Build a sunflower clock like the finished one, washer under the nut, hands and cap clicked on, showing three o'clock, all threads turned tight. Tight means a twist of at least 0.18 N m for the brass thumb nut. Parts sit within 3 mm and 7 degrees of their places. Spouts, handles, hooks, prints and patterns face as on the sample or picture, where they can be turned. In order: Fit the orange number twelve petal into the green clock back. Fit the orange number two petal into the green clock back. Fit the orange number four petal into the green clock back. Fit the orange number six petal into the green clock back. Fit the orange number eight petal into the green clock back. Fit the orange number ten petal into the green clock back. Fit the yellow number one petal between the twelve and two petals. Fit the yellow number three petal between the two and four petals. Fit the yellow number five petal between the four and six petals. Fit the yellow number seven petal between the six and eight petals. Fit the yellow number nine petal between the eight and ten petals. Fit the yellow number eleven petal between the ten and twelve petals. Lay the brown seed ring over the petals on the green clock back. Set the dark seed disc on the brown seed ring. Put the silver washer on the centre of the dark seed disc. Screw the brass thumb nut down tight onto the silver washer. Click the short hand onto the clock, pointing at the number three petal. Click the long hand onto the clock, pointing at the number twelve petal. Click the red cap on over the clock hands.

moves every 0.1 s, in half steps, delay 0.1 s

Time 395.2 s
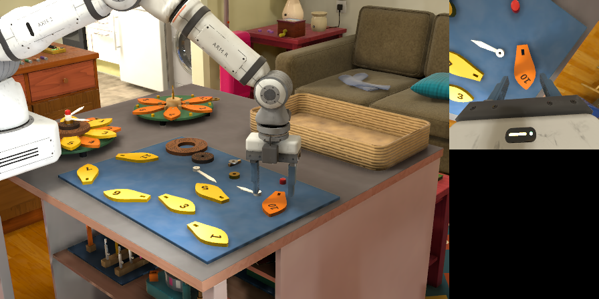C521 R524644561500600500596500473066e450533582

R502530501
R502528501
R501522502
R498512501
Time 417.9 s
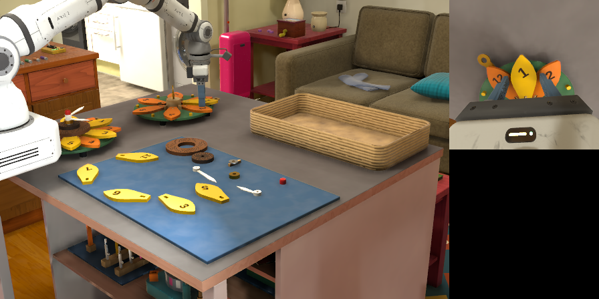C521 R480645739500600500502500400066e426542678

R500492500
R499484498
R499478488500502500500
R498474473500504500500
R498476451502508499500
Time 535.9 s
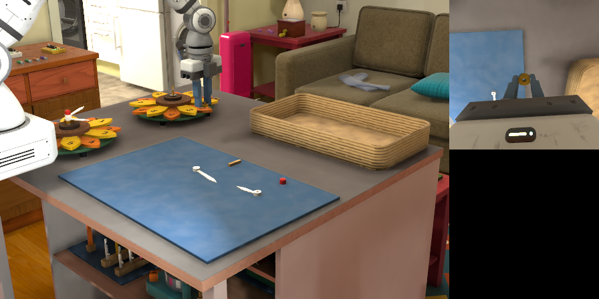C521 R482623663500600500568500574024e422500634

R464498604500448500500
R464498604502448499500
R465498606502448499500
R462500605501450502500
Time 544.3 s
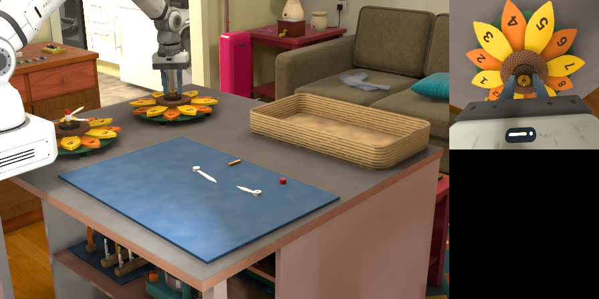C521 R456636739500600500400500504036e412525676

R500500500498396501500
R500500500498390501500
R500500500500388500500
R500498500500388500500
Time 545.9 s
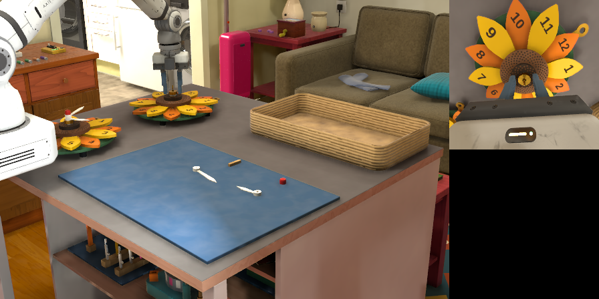C521 R456636739500600500600500509036e412526676

R500498500500388500500
R499498498500388500500
R500500500500388500500
R500500500499388498500
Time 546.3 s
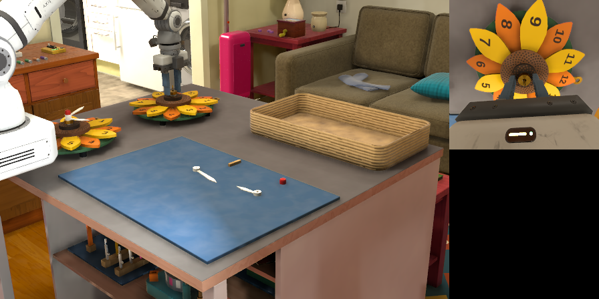C521 R456636739500600500560500580036e412526676

R499500498499388498500
R498498499498388501500
R500498500498396501500
R500500500500412500500
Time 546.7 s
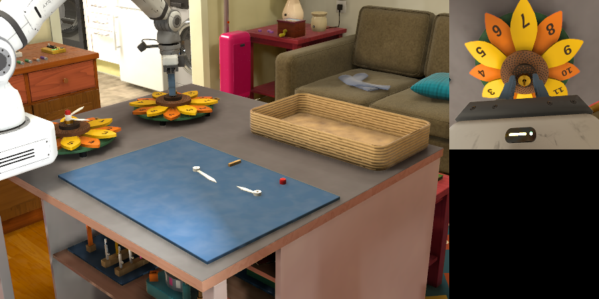C521 R456636739500600500482500598036e412525676

R499500498500436500500
R499498498500468500500
hold
R500500500
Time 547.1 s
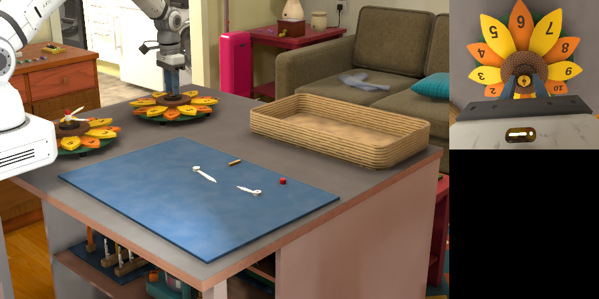C521 R456636739500600500446500584036e412525676

R500500500500500500464
hold
hold
hold
hold
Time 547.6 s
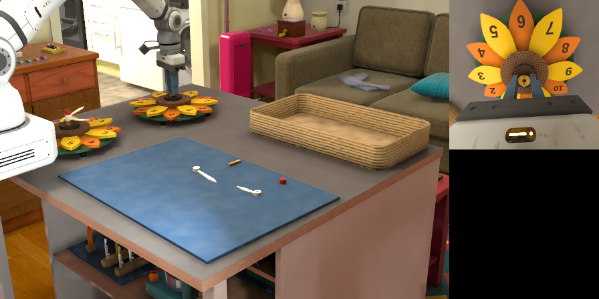C521 R456636739500600500446500584024e412525676

hold
R500500500500512500500
R500500500500536500500
R500500500502564499500
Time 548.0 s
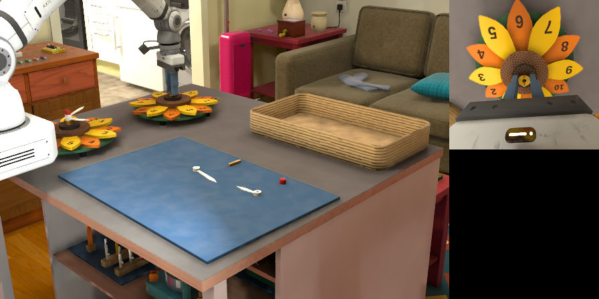C521 R456636739500600500452500588024e412525676

R500500500502590499500
R500500500500606500500
R500500500500612500500
R500500500502612499500
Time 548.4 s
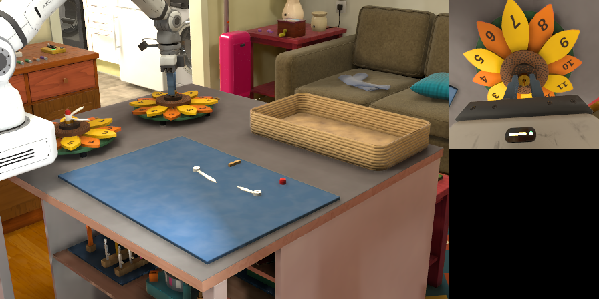C521 R456636739500600500518500598024e412525676

R500500500502612499500
R500500500502612499500
R499500498502612499500
R499500498502612499500
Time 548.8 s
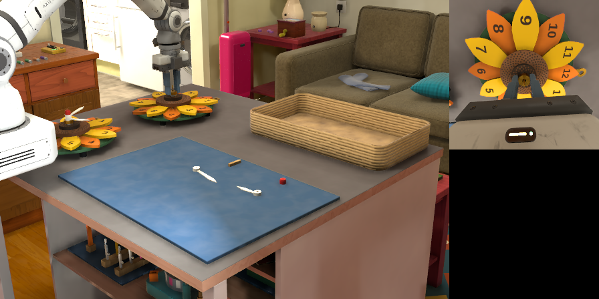C521 R456636739500600500585500553024e412526676

R499500498502612499500
R499500498502612499500
R499500498500612500500
R499500498501612502500
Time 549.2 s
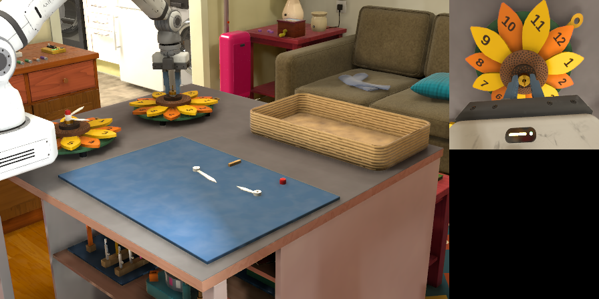C521 R456636739500600500596500473024e412526676

R499500498502612501500
R498500499502612499500
R498500499500612500500
R498500499501612502500
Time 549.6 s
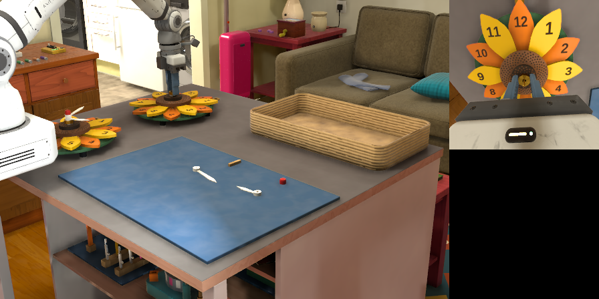C521 R456636739501600500545500411024e412526676

R498500499502612501500
R498500499502612501500
R498500499502612501500
R498500499502612499500
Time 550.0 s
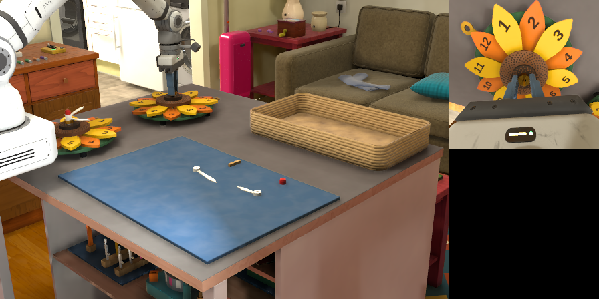C521 R456636739500600500464500407024e412526676

R498500499502612499500
R498500501502612499500
R498500501502612499500
R498500501502606499500
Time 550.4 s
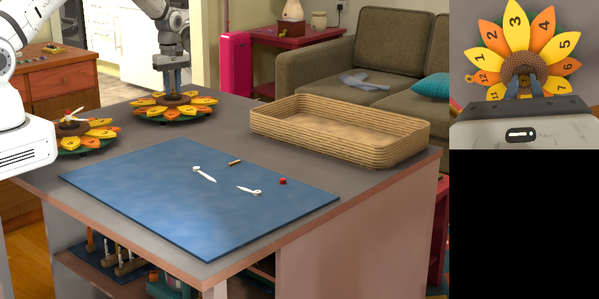C521 R456636739500600499407500464024e412526676

R498500501502588499500
R498500501502564499500
R498500501502532499500
hold
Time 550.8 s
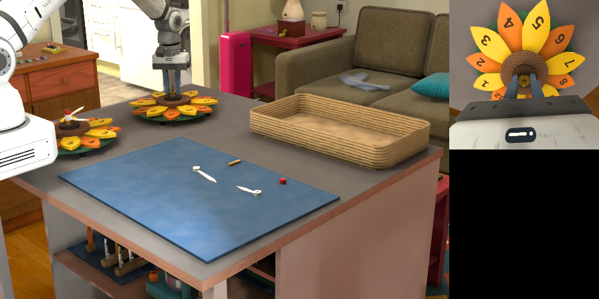C521 R456636739500600500402500520024e412526676

hold
R498500501500500500512
hold
hold
hold
